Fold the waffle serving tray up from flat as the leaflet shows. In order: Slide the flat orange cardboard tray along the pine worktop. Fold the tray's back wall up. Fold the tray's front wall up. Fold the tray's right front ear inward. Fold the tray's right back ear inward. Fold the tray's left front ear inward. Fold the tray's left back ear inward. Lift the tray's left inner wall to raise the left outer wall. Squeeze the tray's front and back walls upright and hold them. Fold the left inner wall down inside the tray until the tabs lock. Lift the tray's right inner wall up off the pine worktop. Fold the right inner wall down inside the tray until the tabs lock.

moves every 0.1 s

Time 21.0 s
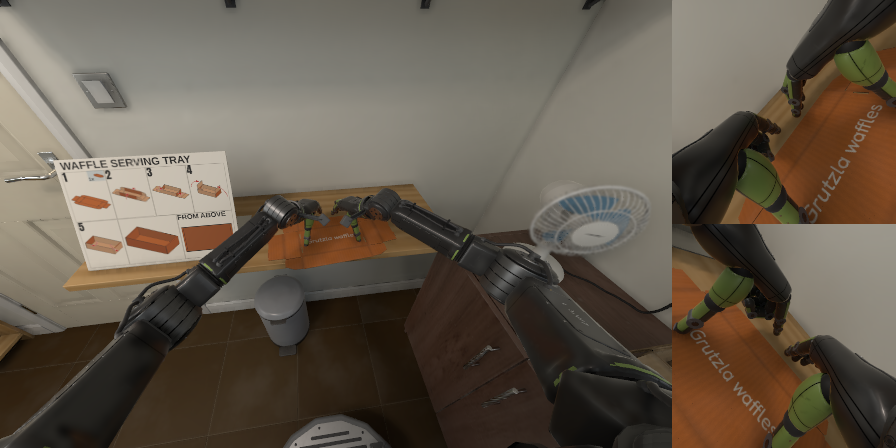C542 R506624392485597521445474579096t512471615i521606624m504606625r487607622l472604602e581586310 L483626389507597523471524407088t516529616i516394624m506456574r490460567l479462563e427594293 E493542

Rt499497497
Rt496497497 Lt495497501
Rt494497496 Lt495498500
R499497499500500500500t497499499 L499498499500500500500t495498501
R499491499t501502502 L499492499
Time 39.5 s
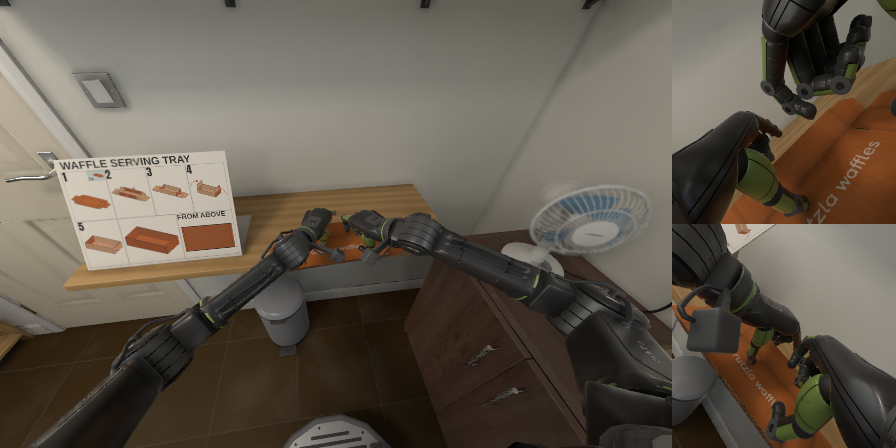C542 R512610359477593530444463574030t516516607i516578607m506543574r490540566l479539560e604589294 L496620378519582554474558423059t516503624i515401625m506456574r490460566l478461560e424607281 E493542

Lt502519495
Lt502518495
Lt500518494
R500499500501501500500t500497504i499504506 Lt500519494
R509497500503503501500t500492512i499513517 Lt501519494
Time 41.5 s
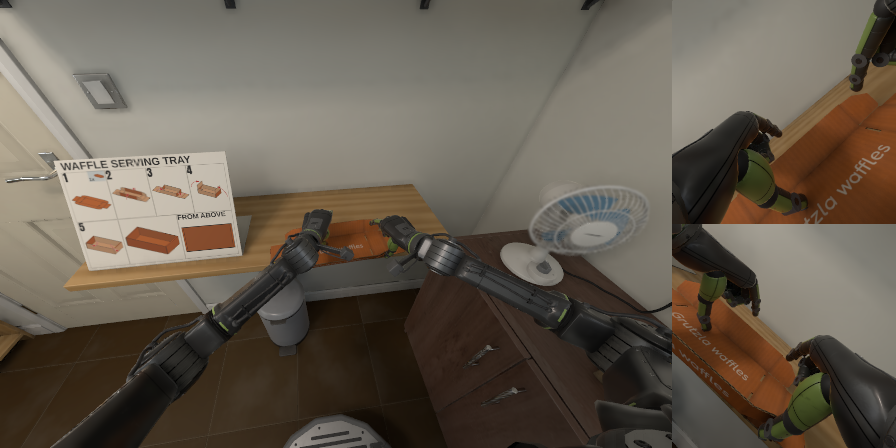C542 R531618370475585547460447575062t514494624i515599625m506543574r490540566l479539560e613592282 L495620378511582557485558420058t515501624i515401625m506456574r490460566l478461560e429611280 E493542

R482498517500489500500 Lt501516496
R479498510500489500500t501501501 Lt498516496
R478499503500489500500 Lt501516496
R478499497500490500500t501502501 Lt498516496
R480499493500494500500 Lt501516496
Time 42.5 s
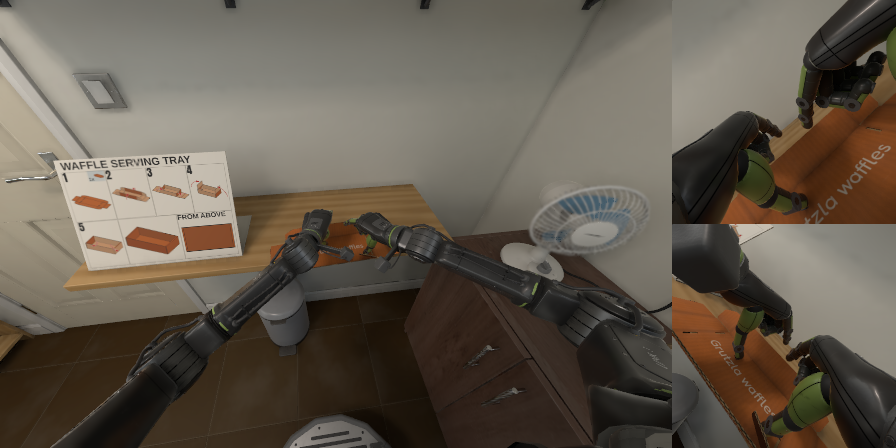C542 R515618369466585540445447565060t515496625i515599625m506543574r490540566l479539560e607590290 L495620378511582557485558420057t515501624i515401625m506456574r490460566l478461560e429611280 E493542

R494491509500503500500t501499500e493498509
R491482521500505500500 Lt498516496
R494473528500505500500 Lt502517496
R501468531500504500500t500499500 Lt501516496
R510477536501506499500 Lt498516496
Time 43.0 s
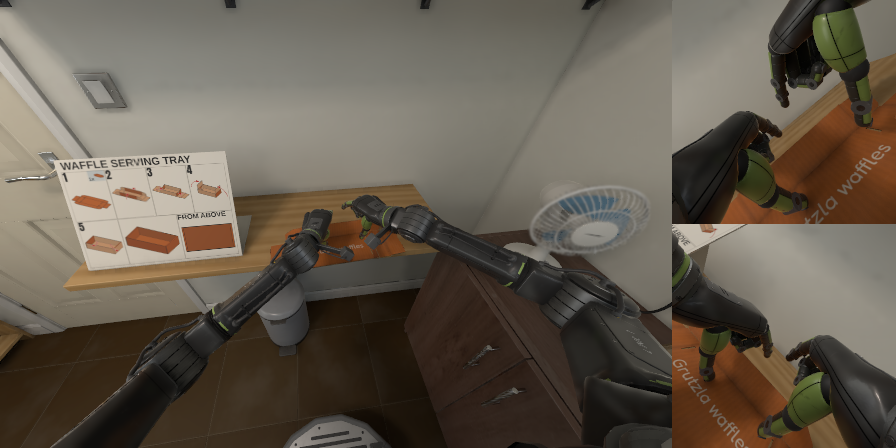C542 R513607380468585542450447568062t515495625i515599625m506543574r490540566l479539560e602585298 L495620378511582557485558420058t516501624i515401625m506456574r490460566l478461560e430611280 E493542

R515491542501508499500 Lt501516496
R516499546500510500500 Lt498516496
R516500546500511500500 Lt501516495
R514505540501509500500 L497511498t502516495
R512511534501508500500 Lt499516496
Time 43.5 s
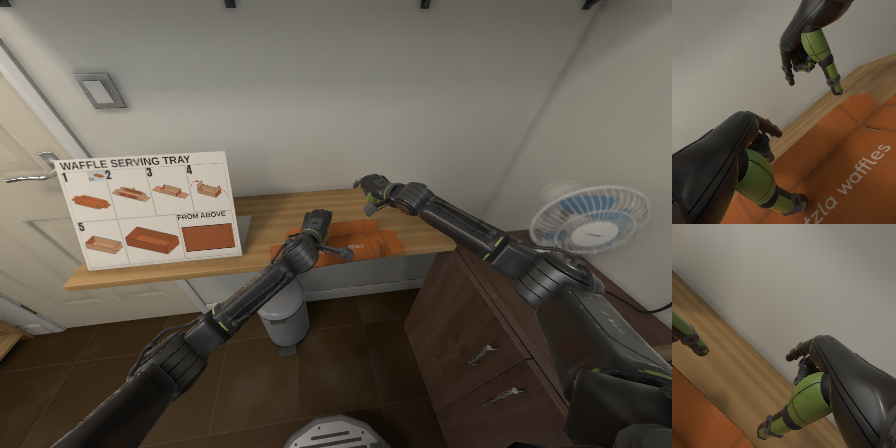C542 R521606404476585547462447576062t515494625i515599625m506543574r490540566l479539560e592583305 L495620378511582557485558420058t516501623i515401625m506456574r490460566l478461560e430611280 E493542

R507524520 Lt500516496
R502534507e489513500 Lt496516496
R501527493e500512494 Lt501516496
R503509483501499500500e511508490
R504500478501498500500e516505489 Lt498516496
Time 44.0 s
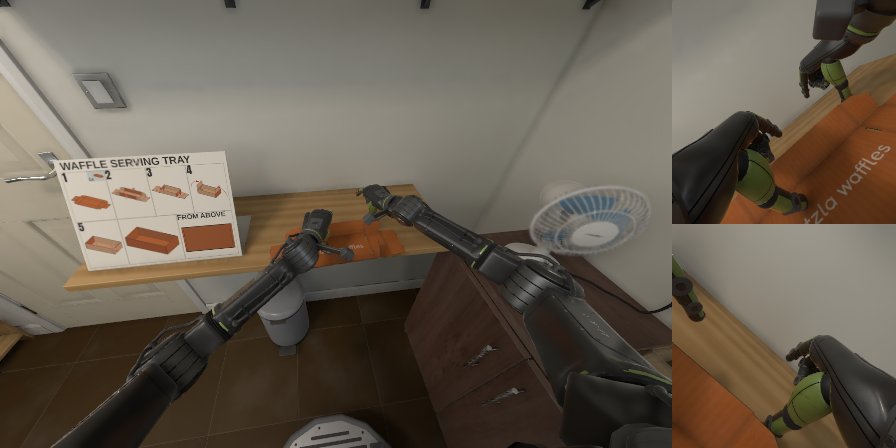C542 R524618406477585548464447577062t515494625i515599625m506543574r490540566l479539560e590588304 L495620378511582557485558420058t515501624i515401625m506456574r490460566l478461560e430611279 E493542

R504499478500497500500e517503488 Lt501516496
R500499476499494500500 Lt498516496
R496499473500491500500t500500499 Lt501516496
R490499474500489500500 Lt499516496
R485499478499488500500 Lt502516496
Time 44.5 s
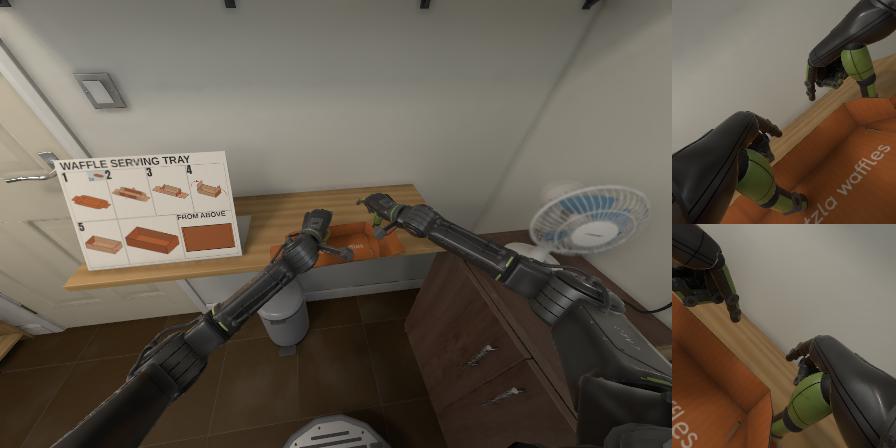C542 R523618394472585545455447571061t515495624i515599625m506543574r490540566l479539560e600587299 L495620378511582557485558420057t515501624i515401625m506456574r490460566l478461560e429611280 E493542

R480498485500489500500 Lt499516495
R479500490500490500500t500499500 Lt500516495
R479500495499493500500t501499500 Lt501516496
R482498501 Lt497516496
R483499505 Lt501516496
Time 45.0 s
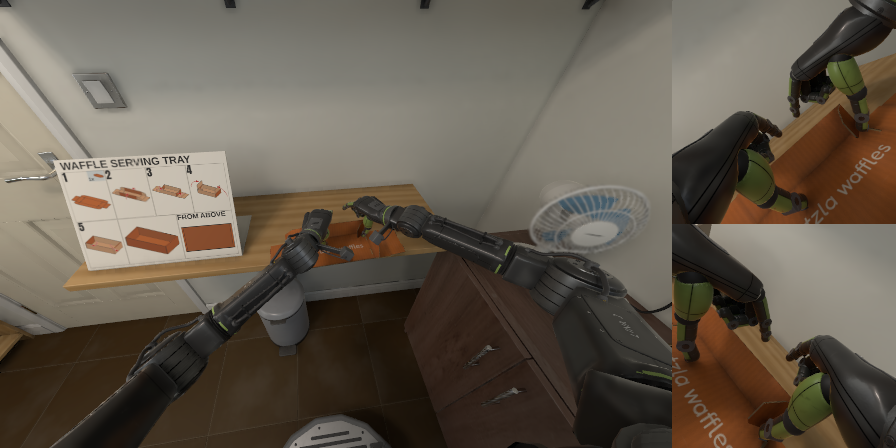C542 R513618389466585540445447564063t514493624i515599625m506543574r490540566l479539560e598583302 L495620378511582557485558420058t515501624i515401625m506456574r490460566l478461560e429611280 E493542

R486499508
R492499506t501501501 Lt498516496
R497498500 Lt501516496
R498492488501503500500t501502501
R497485479501505500500 Lt498516496
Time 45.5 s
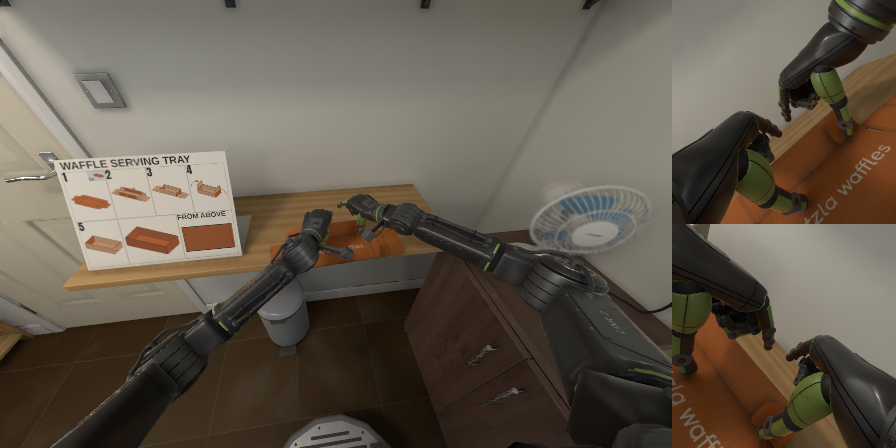C542 R509616389466585541446447565062t515494625i515599625m506543574r490540566l479539560e595585303 L495620378511582557485558420058t515501624i515401625m506456574r490460566l478461560e430611280 E493542

R498487483500505500500t500501500 Lt501516496
R499494494500502500500
Lt498516496
Lt501516496
Lt498516496
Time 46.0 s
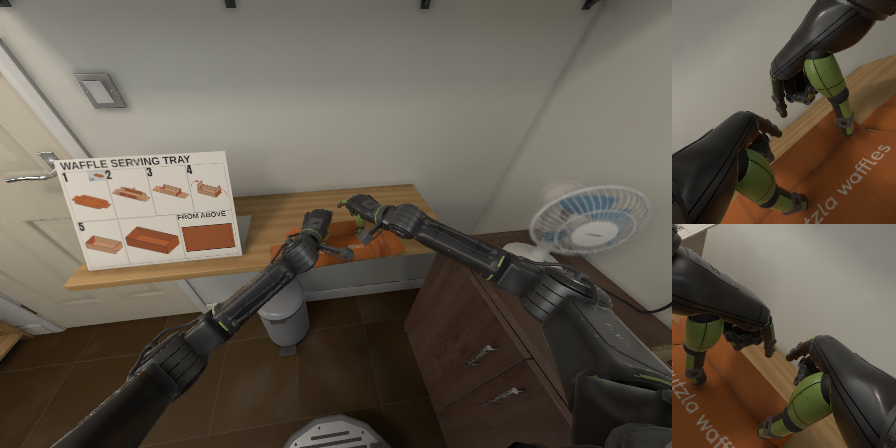C542 R509613386468585542448447567062t516495625i515599625m506543574r490540566l479539560e596588301 L495620378511582557485558420058t515501624i515401625m506456574r490460566l478461560e430611280 E493542

Lt501516496
L497505498t499516495
L498494498t500516495
R498500496501500500500 L494480493t499515496e492494504
R496502489502499501500 L486467482500499500500t501506499e482492502
R495504484503498502500 L479466471499497501500t500494503
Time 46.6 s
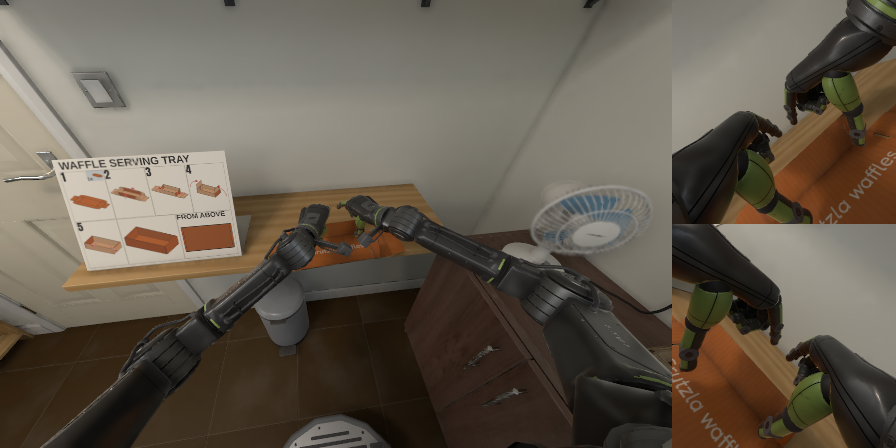C542 R509614383467584543448446566062t515495625i515599625m506543574r490540566l479539560e597589299 L492613374510582556486557419073t515516620i515401625m506456574r490460566l478461560e426609280 E493542

R495504484503498502500 L476476464498495501500t501490504
R496505488502498502500 L474487461498493500500
R497506494 L473495458498491500500t501495502
R499507498 L474502459498491501500e484510478
R499507499 L478510465498492501500t499499500e486509479
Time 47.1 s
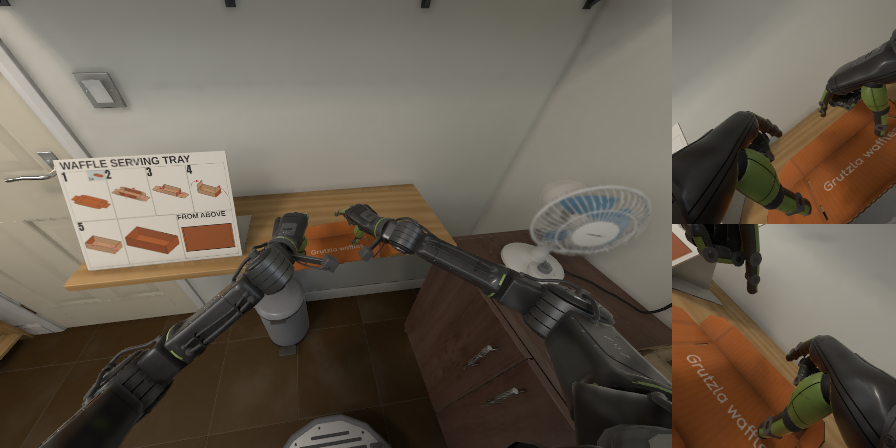C542 R507618379464582544448443563062t515495625i515599625m506543574r490540566l479539560e598594296 L479606354503584554496554416063t516506624i515401625m506456574r490460566l478461560e416613271 E493542

R499507499 L485520474498494501500e490510478
R499509499 L493533485e494512477
R500510500t500499500 L496532502500500500500e495507485
L494518520500502500500
L494504530499505500500
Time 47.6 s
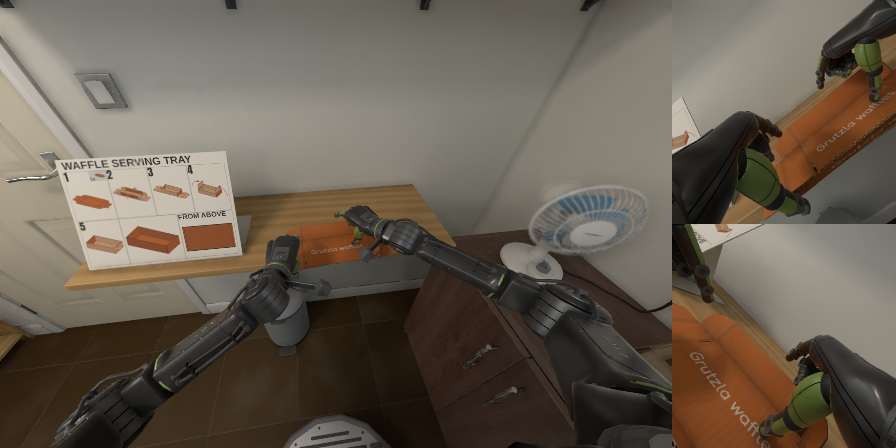C542 R507618380464582544448443563059t514497625i515599625m506543574r490540566l479539560e598594297 L474619352500585553499553415062t515506624i515401625m506456574r490460566l478461560e412616264 E493542

R499510501t501497499 L498499531499509500500
Rt501496499 L505498527500511499500
L511498521501511499500
Rt501496499 L517499515501511499500t500499501
Rt501495499 L520499509500511500500
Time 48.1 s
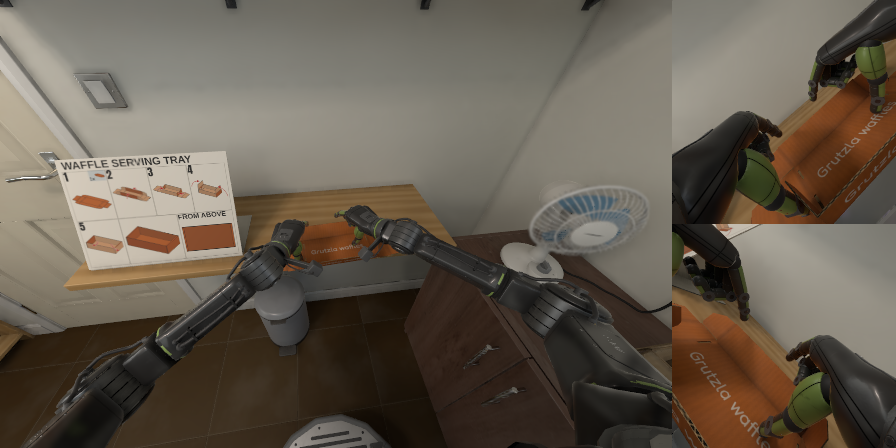C542 R507618380464583544448444564060t514496625i515599625m506543574r490540566l479539560e598593297 L478619364510585552483553417063t515507624i515401625m506456574r490460566l478461560e411610271 E493542

L520499504500508500500t500498501
Rt502495499 L518499500e507498507
L516500496t501498500
Rt502495499 L514499493
Rt502494499 L511500492
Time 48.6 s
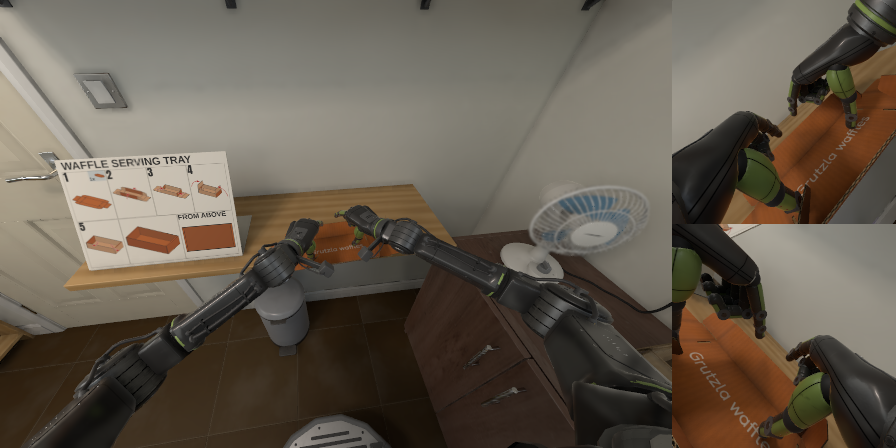C542 R507618380464583544448444564060t515496625i515599625m506543574r490540566l479539560e597593297 L488619364514585551477553418061t514504625i515401625m506456574r490460566l478461560e415610274 E493542

Lt501501500
L500496504
Rt502493498 L499487518500497500500t501502500
L496477527500495500500
Rt502493498 L490469527500495499500
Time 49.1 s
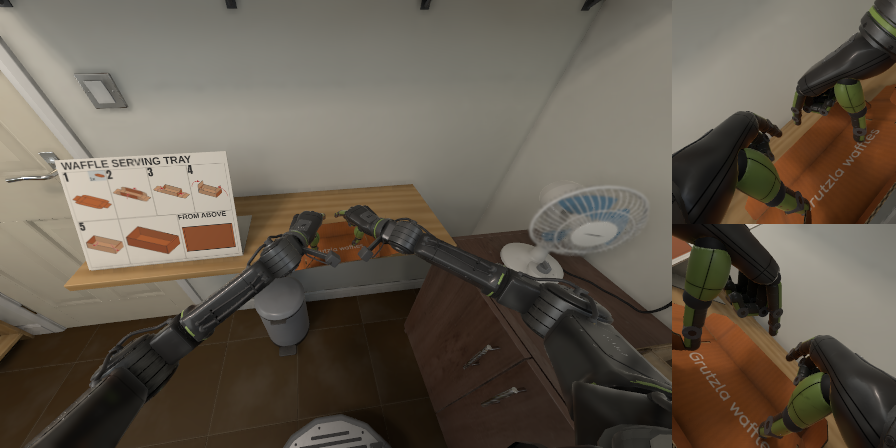C542 R507618380464582544448443564061t515495625i515599625m506543574r490540566l479539560e598593297 L489614369512585552480553417062t515506625i515401625m506456574r490460566l478461560e419608279 E493542

L480472527500495500500
L471484531500493500500
Rt501492498 L465496535500490500500
L465500536500490500500e501489509
L466502534501490500500e501489509
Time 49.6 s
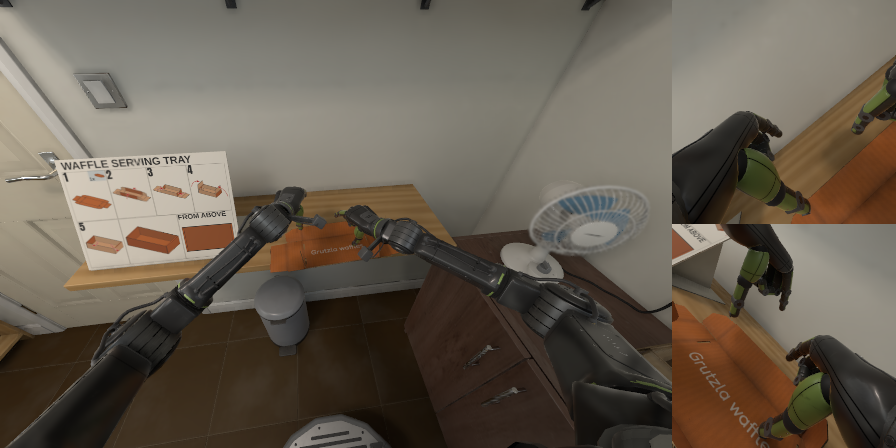C542 R507618380464582544448443564061t515495624i515599625m506543574r490540566l479539560e598593297 L473607387504585552493552415062t515506625i515401625m506456574r490460566l478461560e419600286 E493542

L471508528501491500500
L479519520500494500500
L490531510500497500500
Rt502492499 L498532499
L502518488501501500500
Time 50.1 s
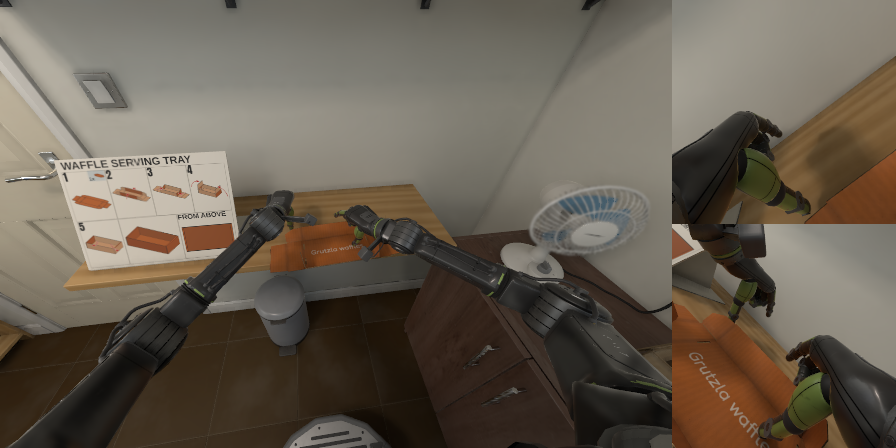C542 R507618380464582544448443564061t515495624i515599625m506543574r490540566l479539560e598593297 L464618395499585553500553415062t515506625i515401625m506456574r490460566l478461560e422602285 E493542

L503503481501502500500
L503499479500502500500
L506499477500504500500t499500499
L511499476500508500500
L517499478500511500500e486499493
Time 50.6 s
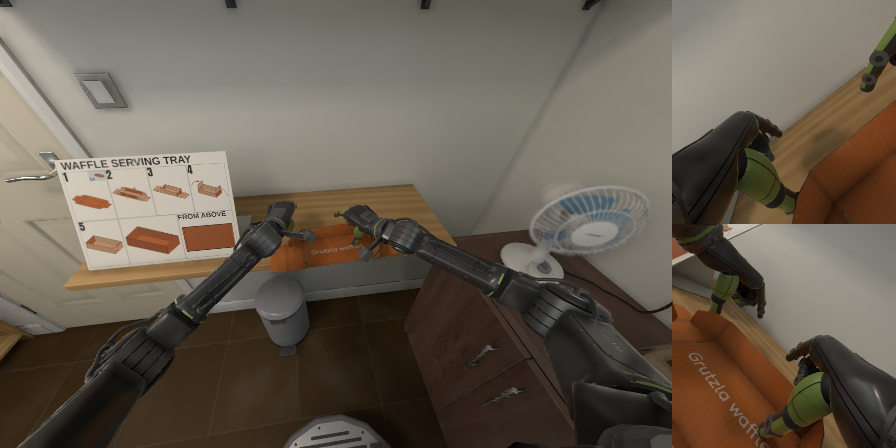C542 R507618380464582544448443564061t515495625i515599625m506543574r490540566l479539560e598593297 L468619384504585553494553416061t515504624i515401625m506456574r490460566l478461560e416606279 E493542

L520499484500512500500
Rt502491497 L522498491500511500500t501502500
L523499497499510500500
L521499502500508500500
L517499506
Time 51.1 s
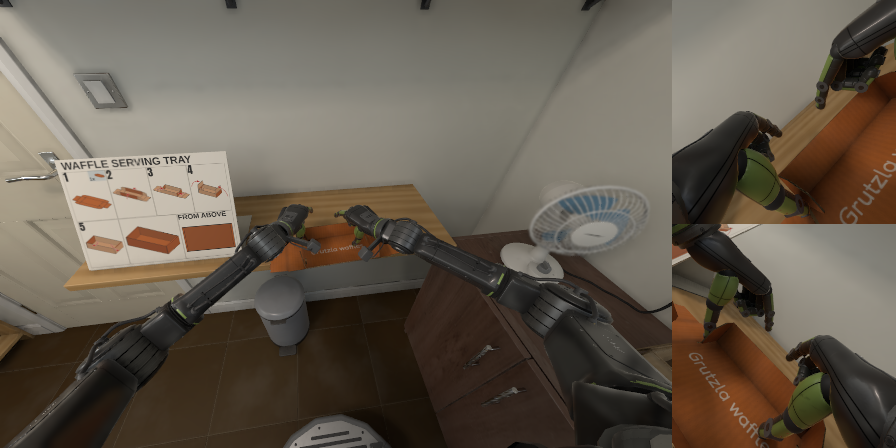C542 R507618380464582544448443564062t515494624i515599625m506543574r490540566l479539560e598593297 L480619380513585551478553418064t514507624i515401625m506456574r490460566l478461560e415604280 E493542

R500510499 L513499510500501499500
L510499512t502499501
L506499511t502498501
L503499505
L503496496500499500500t501497500
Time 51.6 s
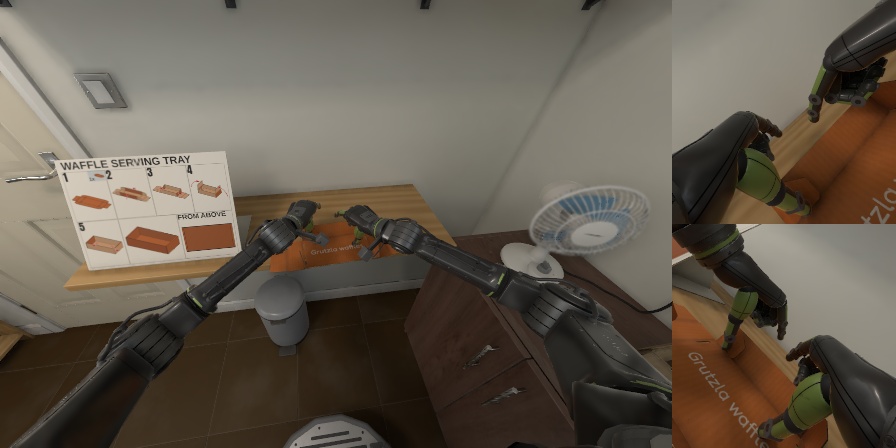C542 R507618380464582544448443564062t515494624i515599625m506543574r490540566l479539560e597593297 L484619385514585551477553418063t516507625i515401625m506456574r490460566l478461560e420603284 E493542

L508489485500496500500t500498500
L509486482500495500500
L505491489t499501500
Rt502492499
hold
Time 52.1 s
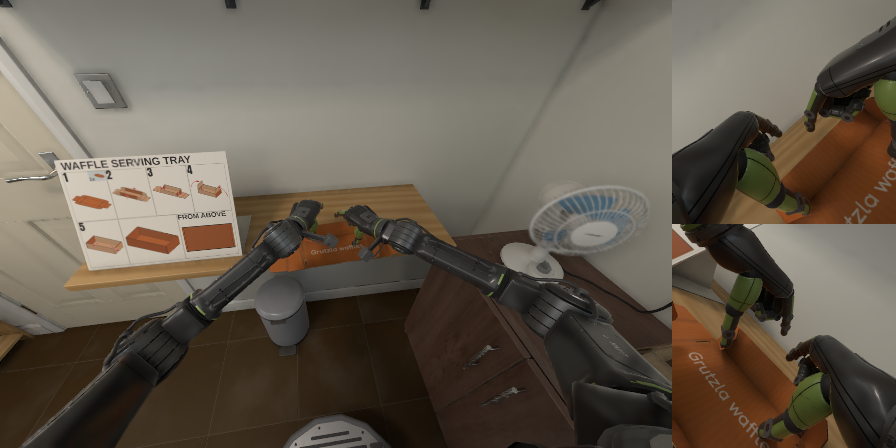C542 R507618380464582544448443563062t515495624i515599625m506543574r490540566l479539560e597593297 L487615380512585552482553417062t516506625i515401625m506456574r490460566l478461560e422605283 E493542

Rt502493499
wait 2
L500500499
Rt502492497
hold
L500500500
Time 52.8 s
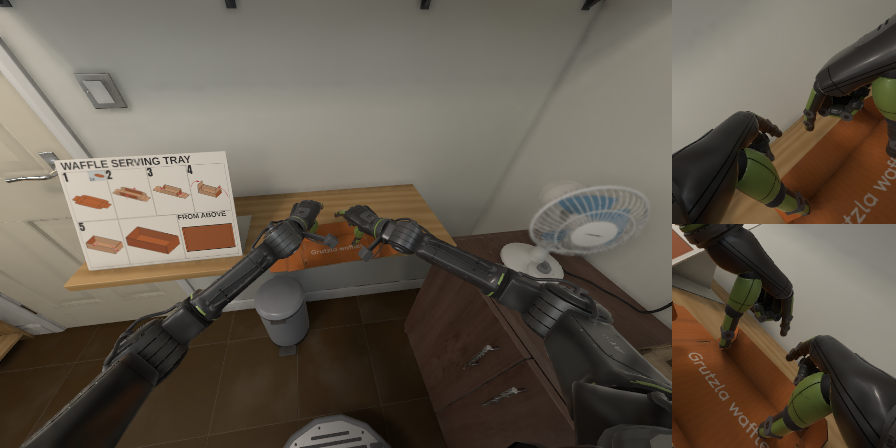C542 R507618380464582544448443564061t515495624i515599625m506543574r490540566l479539560e597593297 L487615380512585552481553417063t515506625i515401625m506456574r490460566l478461560e422605283 E493542

hold
Rt501492498
hold
L499494493500501500500t499490500i500511500
L498482480501504500500t499489500i500512500
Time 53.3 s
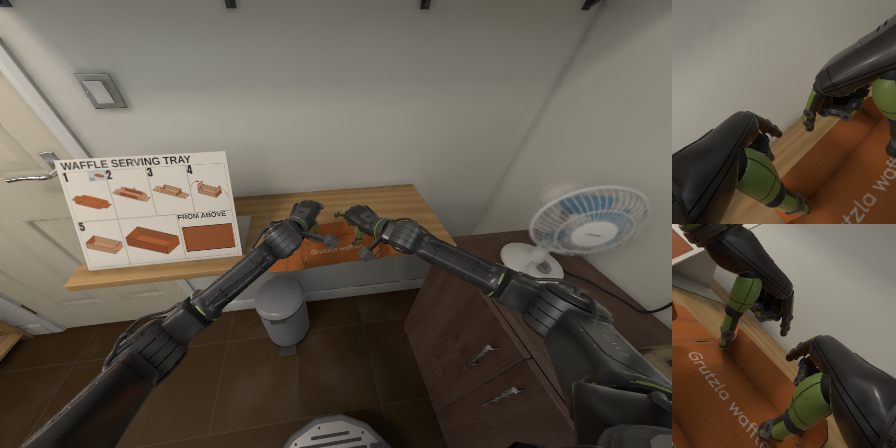C542 R507618380464582544448443564061t515495624i515599625m506543574r490540566l479539560e597593297 L487614379512585552481553417059t515504625i515403626m506456574r490460566l478461560e421605283 E493542

Rt501493499 L493476468502505500500t500490500i500510500e474496491
L486481462501504500500t500491500i500510500
Rt501494499 L478491460500503500500t500490500i500510500
Rt502494498 L473497459500503500500t500499500i500501500l501500499
L472504461t501484498i501515498m500500498r500500498l501500498
